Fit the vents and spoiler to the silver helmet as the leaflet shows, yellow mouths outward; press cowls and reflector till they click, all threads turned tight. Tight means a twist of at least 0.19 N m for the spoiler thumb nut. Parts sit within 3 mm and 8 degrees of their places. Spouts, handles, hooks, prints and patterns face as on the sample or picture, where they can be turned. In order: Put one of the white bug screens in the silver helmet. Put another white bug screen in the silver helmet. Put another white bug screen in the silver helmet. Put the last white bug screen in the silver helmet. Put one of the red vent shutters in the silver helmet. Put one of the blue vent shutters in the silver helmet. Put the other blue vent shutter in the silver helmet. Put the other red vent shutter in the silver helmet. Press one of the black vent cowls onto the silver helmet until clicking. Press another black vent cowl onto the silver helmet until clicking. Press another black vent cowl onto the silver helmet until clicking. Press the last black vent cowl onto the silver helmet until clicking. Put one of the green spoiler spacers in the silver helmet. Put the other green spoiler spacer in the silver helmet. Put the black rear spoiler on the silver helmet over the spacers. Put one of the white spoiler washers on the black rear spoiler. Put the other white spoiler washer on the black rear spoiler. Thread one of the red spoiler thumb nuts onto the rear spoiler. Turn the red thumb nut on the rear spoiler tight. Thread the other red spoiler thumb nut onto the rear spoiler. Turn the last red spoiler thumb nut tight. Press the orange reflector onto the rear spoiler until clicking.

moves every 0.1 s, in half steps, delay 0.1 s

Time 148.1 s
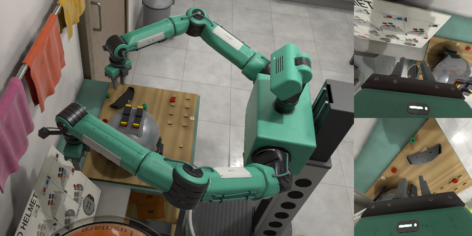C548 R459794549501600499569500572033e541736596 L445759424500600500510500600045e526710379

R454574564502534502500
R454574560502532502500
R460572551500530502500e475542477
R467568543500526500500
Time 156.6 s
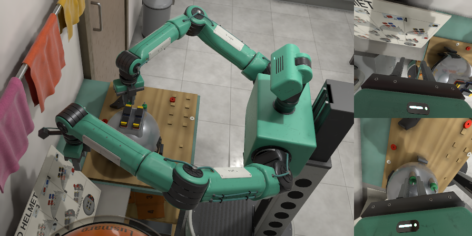C548 R476779511500600500591500541019e538723582 L445759424500600500510500600045e526709379

R502500502500500500510
R502500502500500500508
hold
hold
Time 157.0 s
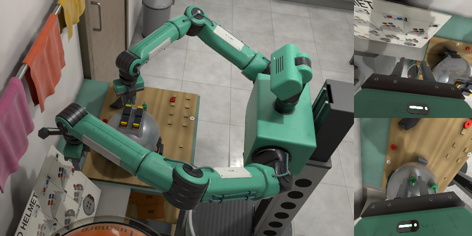C548 R476779511500600500591500541027e538723582 L445759424500600500510500600045e526710379

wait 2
R502486500
R502472500e502486490
R502458504500502500500
R500450510500506500540
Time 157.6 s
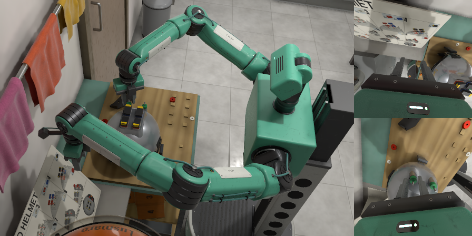C548 R476776511500600500591500541027e539720581 L445760424500600500510500600045e526710379

R495456532500514500500
R490472558500524500500
R486502576500530500500
R485528583500534500500
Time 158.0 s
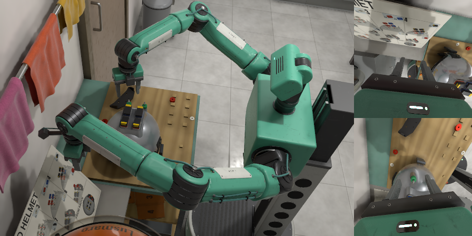C548 R475769519500600500596500529067e542719586 L445759424500600500510500600045e526710379

R485550583500536500500
R485562581500536500500e511528540
R486570576500536500500e511528536
R488574572500536502500
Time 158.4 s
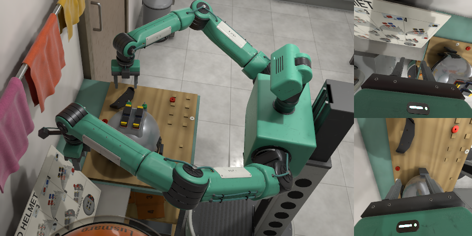C548 R470780536500600500600500503067e545724595 L445759424500600500510500600045e526710379

R490578570500538500500
R492578570502538500500
R494582568502536500500
R496580560500534502500
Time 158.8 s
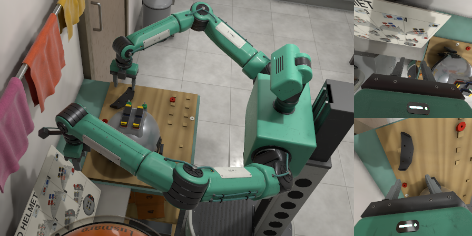C548 R468796551500600500597500476067e547732602 L445759424500600500510500600045e526710379

R498576552500532500500
R499570540500528500500
R501560526500522500500e498522504
R503548516500516502500e494520500
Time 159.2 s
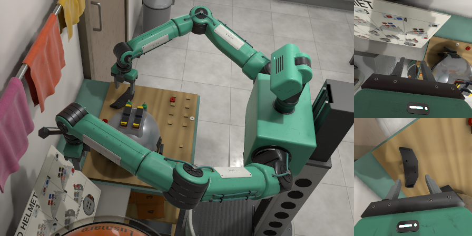C548 R467813561500600500590500455067e548739605 L445759424500600500510500600045e526710379

R502530506502510502500e494512496
R502518502500506500500e494514496
R502506498500502500500
R502502500
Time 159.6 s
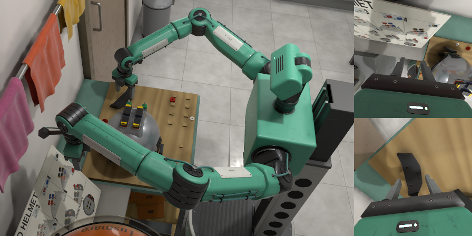C548 R467819562500600500586500449067e547741606 L445759424500600500510500600045e526710379

hold
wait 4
R502498498
hold
hold
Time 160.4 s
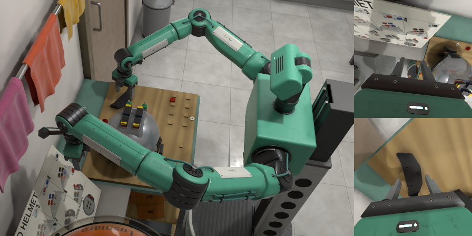C548 R467819562500600500586500450067e547741605 L445759424500600500510500600045e526710379

hold
R502500500
R502504498
R502508498
R502510498
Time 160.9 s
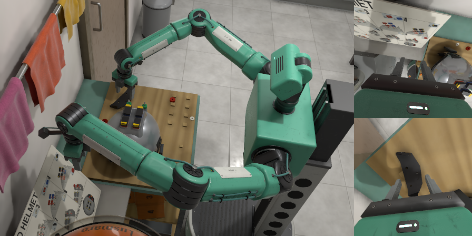C548 R467820562500600500586500450067e547741605 L445759424500600500510500600045e526710379

R502510498
R502510498
R502510498
R502510500
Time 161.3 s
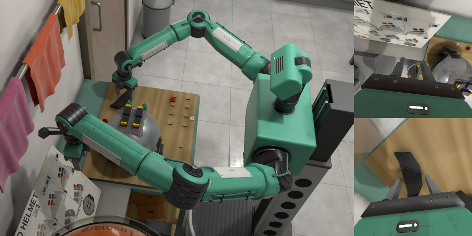C548 R467823561500600500586500450067e546743605 L445759424500600500510500600045e526710379

R502508500
R502506500
R502506500
R502508500
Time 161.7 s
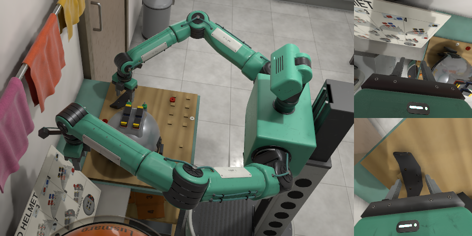C548 R467825561500600500586500450067e546744605 L445759424500600500510500600045e526710379

R502508500
R502508500
hold
hold
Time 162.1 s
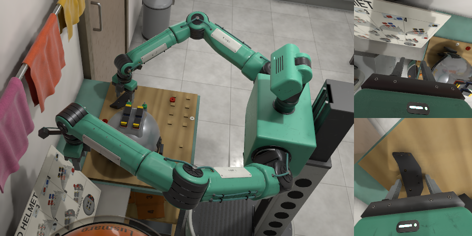C548 R467827561500600500586500450067e546744605 L445759424500600500510500600045e526710379

hold
R502498500500500500480
hold
hold
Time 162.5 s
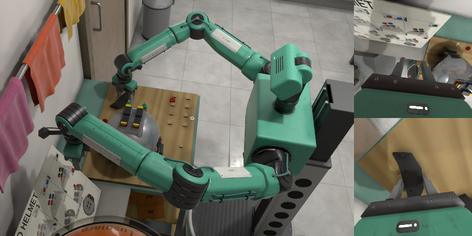C548 R467826561500600500586500450053e546744605 L445759424500600500510500600045e526710379

hold
R502498500500500500493
R502498500500500500504
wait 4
R502486500
R504468498500496500500
R506442492500478500500
R509422482500458500500
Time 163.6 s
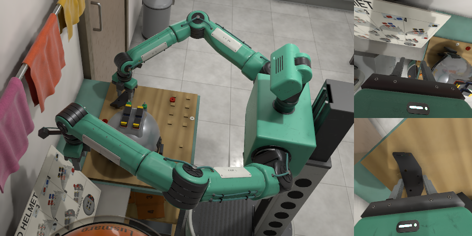C548 R467821561500600500589500455053e547742605 L445759424500600500510500600045e526710379

R513406466500440502500
R518400451500430500500e502460488
R520400447500426500500e497454480
R520400445500424500500
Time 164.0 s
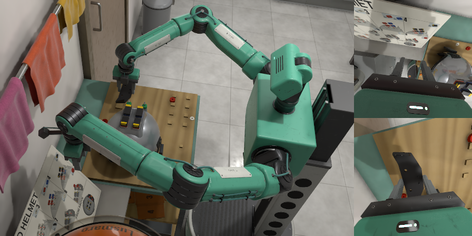C548 R470801552500600500600500501053e548733604 L445759424500600500510500600045e526709379

R520400447498424500500
R522398445498426498500
R522402445500426500500
R522408441500426500500
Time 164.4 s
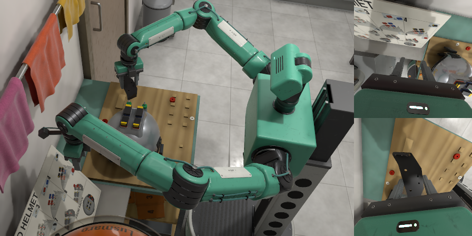C548 R475780541500600500585500553053e548726600 L445759424500600500510500600045e526710379

R526418433500426500500
R530430425500428500500e485472460
R531450421500432500500e483478459
R531466421498436500500e481488461
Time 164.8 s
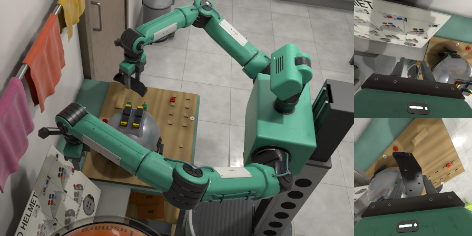C548 R480766525500600500547500588053e545719592 L445759424500600500510500600045e526709379

R526490433498444500500
R520508449500456500500
R515520470500470500500
R509520484498482500500
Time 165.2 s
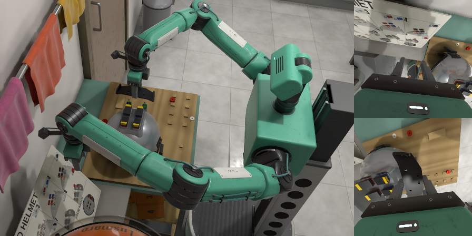C548 R485767514500600500515500599053e542720587 L445759424500600500510500600045e526710379

R506516494498490500500
R504512500
R502508500500498500500
hold
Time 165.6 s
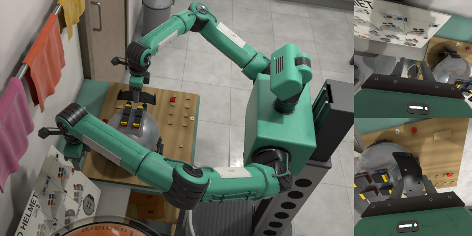C548 R485770513500600500510500600053e541722588 L445759424500600500510500600045e526710379

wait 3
R504498502
R504498504
hold
hold
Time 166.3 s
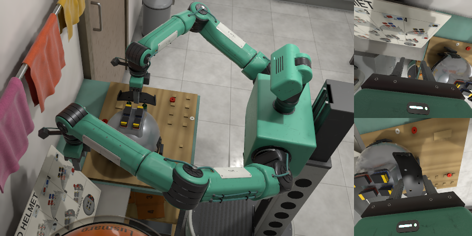C548 R485770513500600500510500600053e541722588 L445759424500600500510500600045e526710379

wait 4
R502500500
R500504500
R500506500500502500500
R502506500
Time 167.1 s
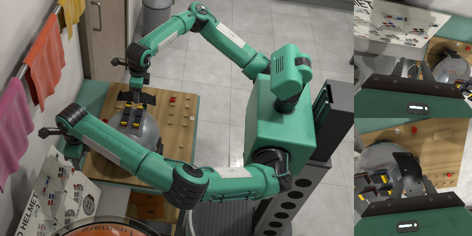C548 R485771513500600500510500600053e541723588 L445759424500600500510500600045e526710379

R502504502
R502506502
R502506502
R504508500
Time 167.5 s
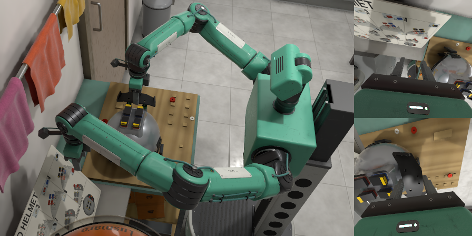C548 R485772513500600500511500599053e541724588 L445759424500600500510500600045e526710379

R504508500
R502510500
R502510502
R502508502
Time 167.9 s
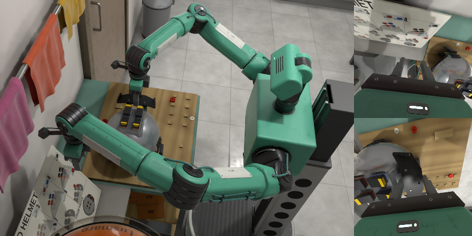C548 R485774513500600500511500599053e540725588 L445759424500600500510500600045e526710379

R504508502
R504508500
R502506500
hold
